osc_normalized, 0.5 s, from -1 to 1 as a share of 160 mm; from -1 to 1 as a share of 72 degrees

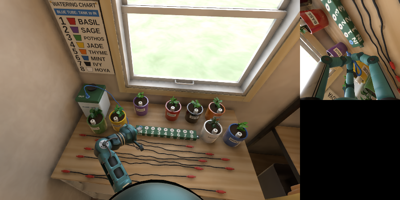R 510 143 122, 69 -10 -71, -25 90 -37, 1, tips 0 -4 143, 11 6 150, -10 6 150. Base. Head 6 48. Camera 108 9 838, 66 7 -75, 11 -99 0

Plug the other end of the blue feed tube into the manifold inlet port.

[0.130, -0.028, 0.063, 0.409, -0.032, -0.250, 0.69, 0.000, 0.000, 0.000, 0.000, 0.000, 0.000, 0.000, 0.000, 0.000, 0.000, 0.000, 0.000, 0.000, 0.000]
